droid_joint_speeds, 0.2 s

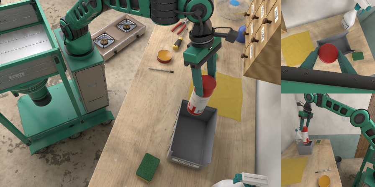R joints 74 38 -5 38 -35 79 30, 519 -808 301, 13 -37 -92, -95 -32 0, 64. Camera 113 -1061 880, 28 47 -84, 88 -46 4

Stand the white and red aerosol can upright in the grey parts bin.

[0.05, 0.10, 0.05, -0.11, 0.04, 0.02, -0.05, 0.57]
